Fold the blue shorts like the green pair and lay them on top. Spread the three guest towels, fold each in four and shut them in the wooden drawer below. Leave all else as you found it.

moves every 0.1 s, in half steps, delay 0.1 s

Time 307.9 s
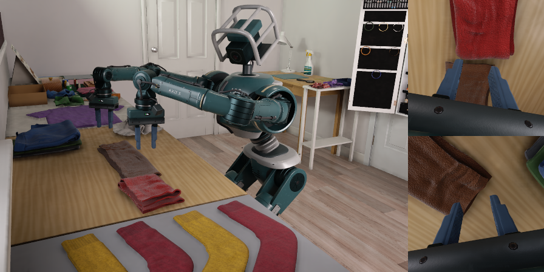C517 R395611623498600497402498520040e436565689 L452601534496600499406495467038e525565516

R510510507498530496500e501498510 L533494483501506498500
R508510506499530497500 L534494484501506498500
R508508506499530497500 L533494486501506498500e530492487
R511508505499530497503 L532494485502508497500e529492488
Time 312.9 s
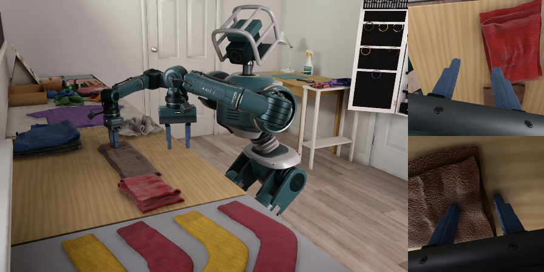C517 R403633627504600494448507585050e436572697 L478596522501600500401501486045e548563506

R500508500
hold
hold
R500508500501500498496
R501508498
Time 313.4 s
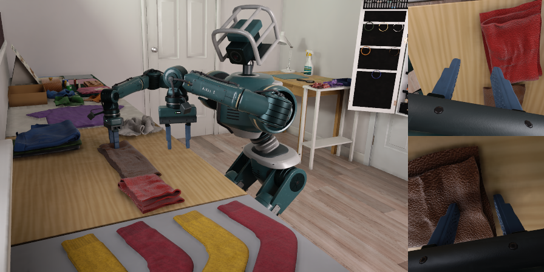C517 R403634627504600492448509585050e436572698 L478596522501600500401501486045e548563506

R502508497500500500492
R501508498
R501508498500500500495
R502508497
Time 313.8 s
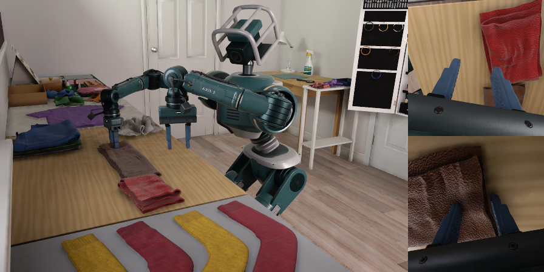C517 R403634626505600492448510585042e436573697 L478596522501600500401501486045e548563506

R501510498501500498495
R502510497499500497500
R503508499498502499496
R502508497
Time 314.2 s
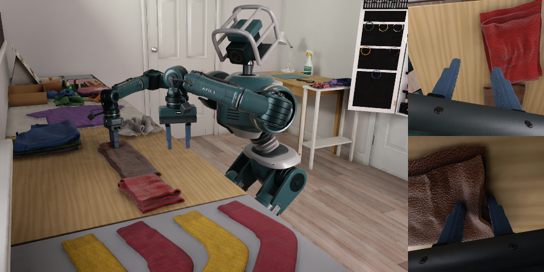C517 R404634625506599491448511585032e436573697 L478596522500600500401501486045e548563506

R501508498498500499495
R502508497
R501510498499500497496
R502508497498500496500
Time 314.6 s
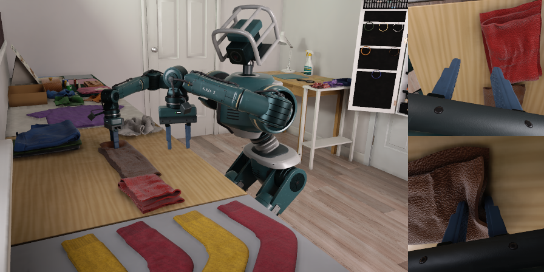C517 R404634624506599488448513585024e436573698 L478596522501600500401501486045e548563506

R503508499497500498496
R504508498497500498500
R502508497497502498495
R502508497498500496500
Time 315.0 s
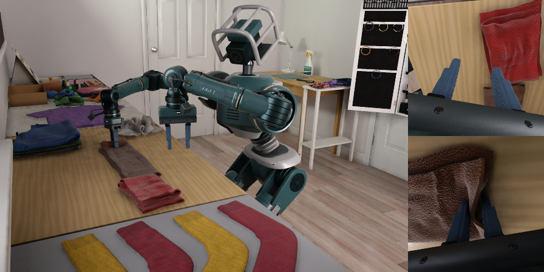C517 R405633624508599485449517584017e436574698 L478596522501600500401501486045e548563506

R503508499498500496496
R502508497
R502508497500500500495
hold
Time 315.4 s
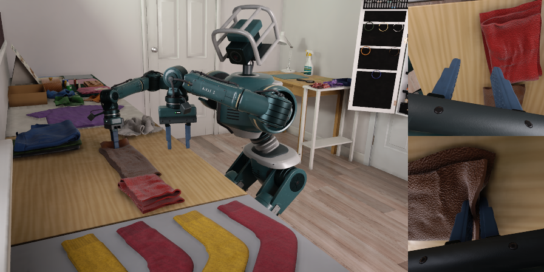C517 R405633623510598483449520584011e436575698 L478596522501600500401501486045e548563506

R503508499
hold
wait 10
R503488495
R507474490
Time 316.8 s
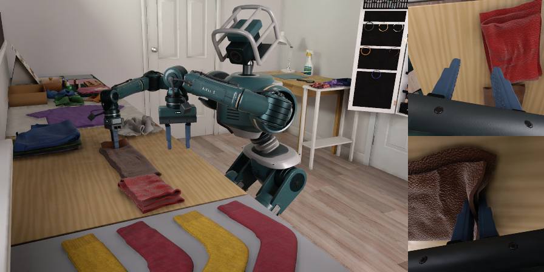C517 R405633623510598483449520584009e436574698 L478596522501600500401501486045e548563506

R507466486
R507464486
R505462484
R507462486500502500500
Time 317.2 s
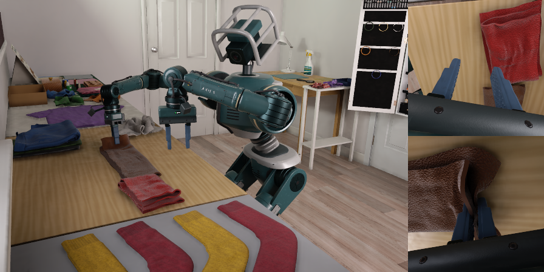C517 R407627620510598484449519584008e436572697 L478596521501600500401501486045e548563506

R508464484
R508466484
R507468483502500501500
R508468481503500502500
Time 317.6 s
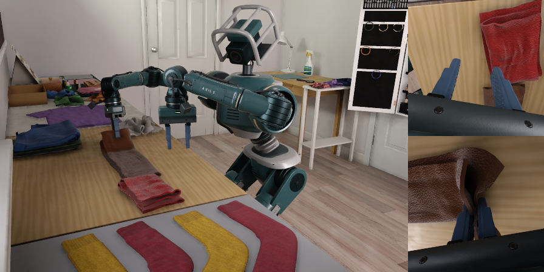C517 R409619617510598484450519584008e436569694 L478596522501600500401501486045e548563506

R510468481503500502500e502474479
R512468479503502502500
R510466478505502503500
R511466476505500503500
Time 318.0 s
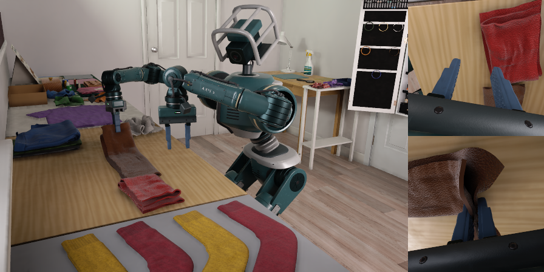C517 R411612612508599486450516585008e436564690 L478596522501600500401501486045e548563506

R512466474505500503500
R512468474506500502500
R513468473506500502500
R513470473505502503500
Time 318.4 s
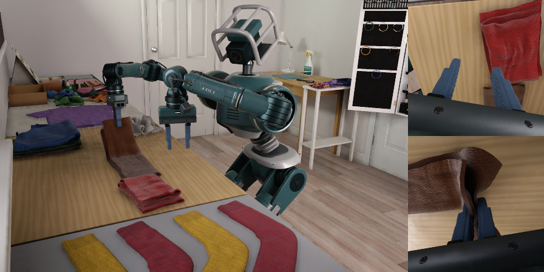C517 R414604607506599490450511586007e437560682 L478596522501600500401501486045e548563506

R514470471505502503500
R514472471505500503500
R514476471505500503500
R514480471505500503500
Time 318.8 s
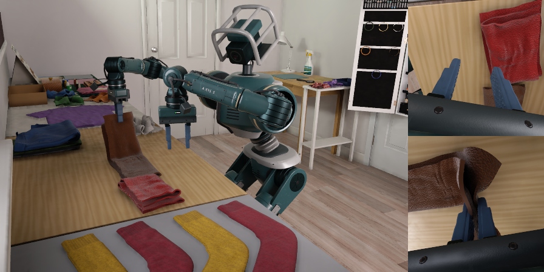C517 R417598601504600494450507586007e438556675 L478596522501600500401501486045e548563506

R514482471505502503500
R514486471505502503500
R516490472506500502500e514486464
R514496471506500502500e514488464
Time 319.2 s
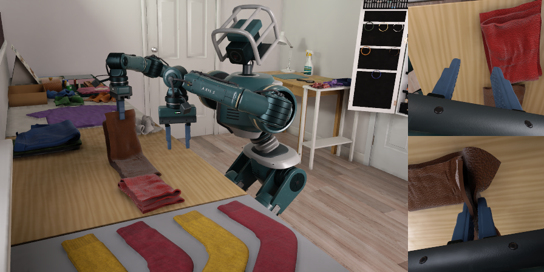C517 R420594594501600498451502587007e440553667 L478596521501600500401501486045e548563506

R514500471
R514504471503502502500
R514510471503502502500
R515514469503500502500
